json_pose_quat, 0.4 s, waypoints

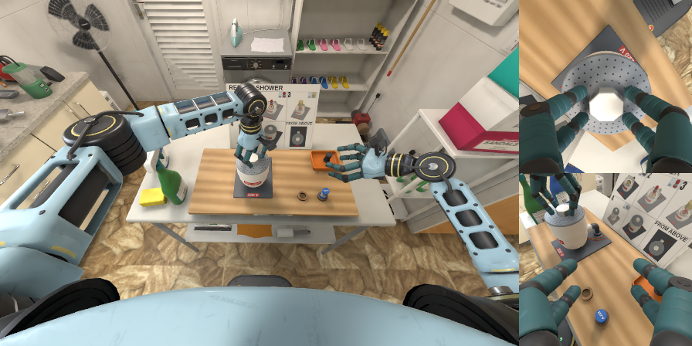R 473 -241 255, 50 67 -55, 80 -60 0, 64, tips 19 -40 131, 19 40 131, -19 40 131, -19 -40 131. L 522 30 211, 0 0 -100, -74 67 0, 41, tips 18 29 131, 19 -29 131, -19 -29 131, -19 29 131. Base. Head 1 56. Camera 125 -1 702, 56 1 -83, 2 -100 0
{"right": {"position": [0.473, -0.241, 0.255], "rotation": [0.214, -0.787, -0.394, -0.423], "gripper": 0.064, "thumb": [0.019, -0.040, 0.131], "index": [0.019, 0.040, 0.131], "middle": [-0.019, 0.040, 0.131], "ring": [-0.019, -0.040, 0.131]}, "left": {"position": [0.522, 0.030, 0.211], "rotation": [0.001, 0.406, -0.914, -0.001], "gripper": 0.041, "thumb": [0.018, 0.029, 0.131], "index": [0.019, -0.029, 0.131], "middle": [-0.019, -0.029, 0.131], "ring": [-0.019, 0.029, 0.131]}, "base": [0.000, 0.000, 0.000], "head": [0.015, 0.977]}

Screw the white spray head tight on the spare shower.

{"right": {"position": [0.473, -0.241, 0.256], "ring": [-0.019, -0.039, 0.131]}, "left": {"position": [0.521, 0.032, 0.212], "thumb": [0.019, 0.028, 0.131], "index": [0.019, -0.029, 0.132]}}
